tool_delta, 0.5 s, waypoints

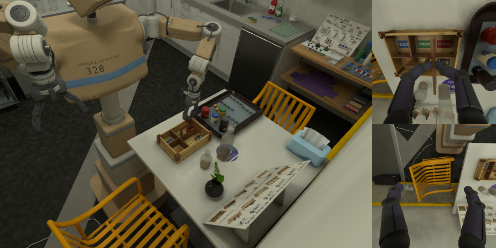R -364 541 529, 0 100 0, 77 0 64, 126, tips 0 -74 146, 0 74 147. L 76 850 874, -4 100 -5, 74 7 67, 0, tips 0 7 145, 0 -9 146. Base. Camera 1947, 5 72 69, 100 -6 0

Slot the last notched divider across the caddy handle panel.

R500501500501501500500i500500500 L500496520500500501500t500476486i500538473 B500499500
